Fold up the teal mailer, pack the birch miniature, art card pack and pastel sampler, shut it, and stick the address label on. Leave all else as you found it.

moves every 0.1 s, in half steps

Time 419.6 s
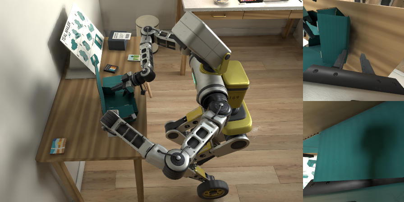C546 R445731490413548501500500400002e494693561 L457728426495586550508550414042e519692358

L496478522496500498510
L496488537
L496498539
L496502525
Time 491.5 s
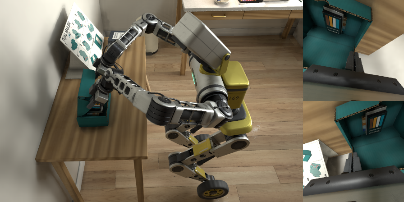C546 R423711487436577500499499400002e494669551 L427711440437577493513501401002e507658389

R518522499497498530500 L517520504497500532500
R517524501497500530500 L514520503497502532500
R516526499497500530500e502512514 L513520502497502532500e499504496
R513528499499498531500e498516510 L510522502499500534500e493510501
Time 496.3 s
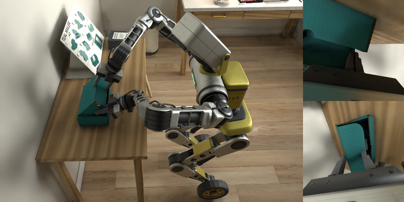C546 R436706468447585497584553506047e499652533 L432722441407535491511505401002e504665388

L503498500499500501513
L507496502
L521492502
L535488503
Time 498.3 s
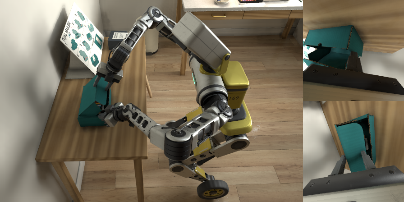C546 R436706468447585497584553505048e499651533 L438724437426557537455500411000e520669363

L501520499
hold
hold
R496514501
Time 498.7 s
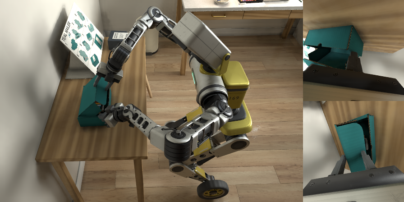C546 R436706468446584497584554505048e499651533 L438724437426556537455500411000e520670363

R493526504
R493532504
R494532503e496506498
R493532501e496506496
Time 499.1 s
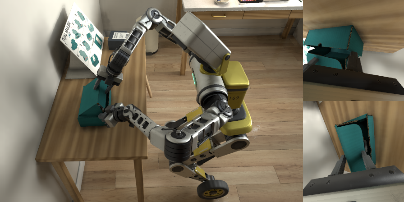C546 R435712468446584497584554505048e498653534 L438724437426556537455500411000e520670363

R493530501
R496520501500498497497
R497510500
R497502500500500500500
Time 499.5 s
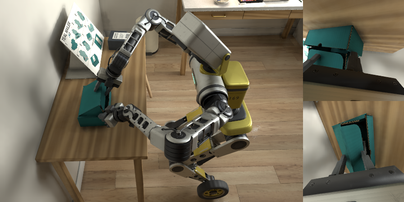C546 R435715468447585496585553506046e497655534 L438724437426556537455500411000e520670363

hold
hold
hold
R499512499
R501524499
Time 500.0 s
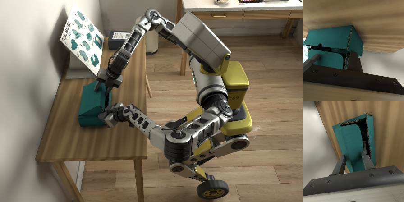C546 R435715468447585497584553506046e497655533 L438724437426556537455500411000e520670363

R504530499
R508530500
R518520502
R525514504500500497500
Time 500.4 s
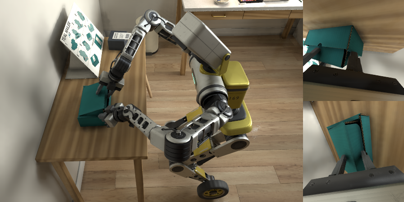C546 R437720468447584497584554506046e496655534 L438724437426556537455500411000e520670363

R521518502500500494500
R513528499500500492500
R507534499500500489500e493510493
R504532499502500490500
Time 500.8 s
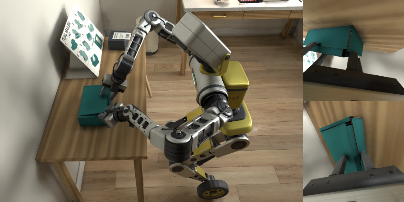C546 R441725469451587497587549506045e496657534 L438724437426556537455500411000e520670363

R503528500500500494500
R501526499
R500518500
hold
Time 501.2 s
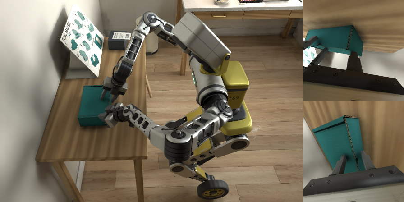C546 R441729469452588497587548506046e495658534 L438724437426556537455500411000e520670363

R500508500
hold
R501502501
R510472507
R519438521
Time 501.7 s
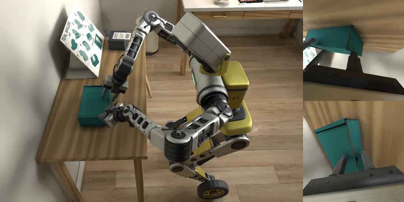C546 R442727469453588497588547506045e495657535 L438724437426556537455500411000e520670363

R521420538501502504503e535456541
R523428555504504510500 L501514499
R518446573504506513500 L500492497496502496500
R515464587504508516500 L501468499495506494500e511474503
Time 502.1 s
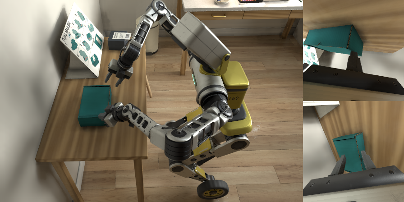C546 R447711484446584500584554504048e504649546 L438723437427558537454500411000e520668363

R512478595503508519500 L501460499490518493500e514474501
R510484597503508519490 L501470499488528490500e511474503
R509490598504508516500 L497478500488532490500e501494501
R509492598504508516500 L497478500488532490500e493518495
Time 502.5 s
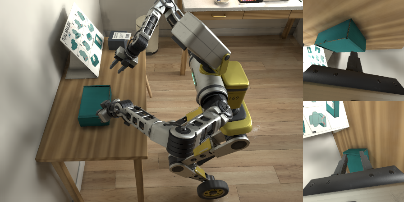C546 R450707505435576506576565501038e514648564 L437716436440565546437497422000e522665363

R507494597505508517500e542536581 L496480496488534490500e487528495
R507494597505508517500e539560586 L493482495488534490500e481524503
R509494598505508517500e545570584 L492484494491534490500e475520512
R509492598505508517500e552576580 L490486493491534490500
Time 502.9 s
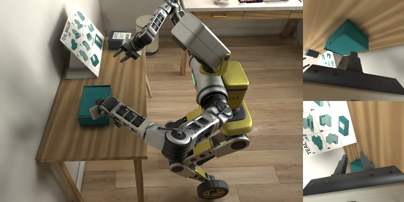C546 R452705527426566512566575499038e524659582 L436711435458573553420497440000e518670364

R510492597503508519500e558582572 L486488491488534490500
R512494598503508519500 L482490489488534490500
R513494597505508517500 L484492488489532491500
R513496597505508517500 L485496487489530491500
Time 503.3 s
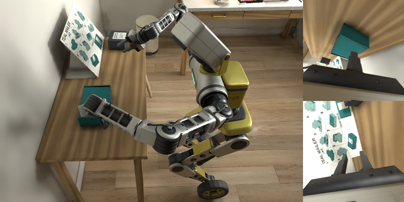C546 R454704548419555518556583498038e539678596 L432709432477581555407499463000e511672371

R514496598503508519500 L490498493493518495500
R517498598503508519500 L497500500499506499500
R523498596503508519500
R526502596503508519500
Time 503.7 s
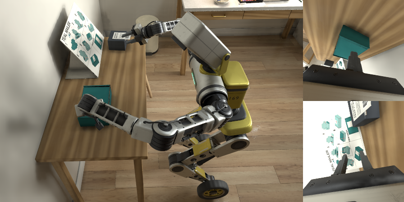C546 R459704570413543524544590497038e557700601 L432709432482582555405500468000e508673375

R530504595503508519500
R533508592505510517500
R535516591505510517500e582576462
R535526588502508517500e578572455
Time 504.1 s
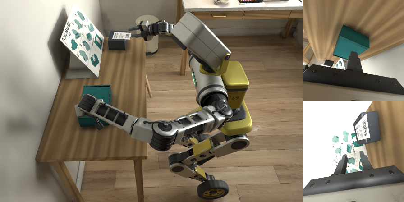C546 R467707590410531531532595498038e576718595 L431709432481582555405500468000e508672375

R527544579501504513500e565552456
R514560569501502507500e551534464
R504564548e529522476
R496558528500502500500
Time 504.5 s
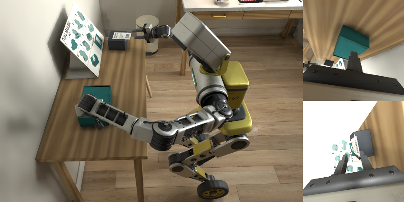C546 R469718603409526532527596498038e588727587 L432709432481582554405500468000e508673375

R497536511
hold
hold
hold
R481502509
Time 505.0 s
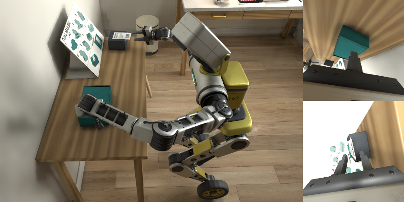C546 R469722604409527533527596498038e588728586 L431709432481582554405500468000e508673375

R465502518
R460502518
R464500514e464496514
R477500508
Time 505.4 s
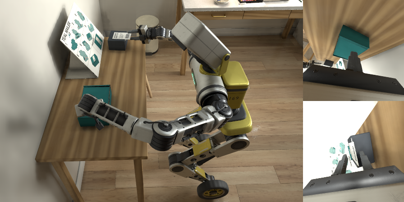C546 R461722608409527533527596498038e581726590 L431709432481582554405500468000e508673375

hold
hold
R500500500500502500462
hold
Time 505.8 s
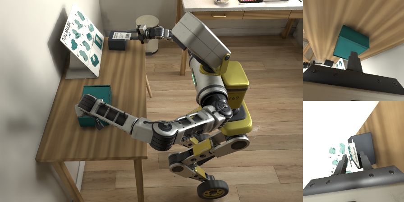C546 R460723608410527533528596498037e580727591 L431709432481582554405500468000e508673375

R500500500
hold
hold
hold
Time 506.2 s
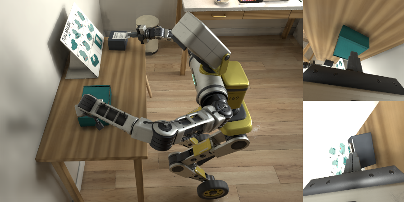C546 R460722608410527534528596498000e580727591 L431709432481582554405500468000e508673375

hold
R507488499
R514476498
R526462498
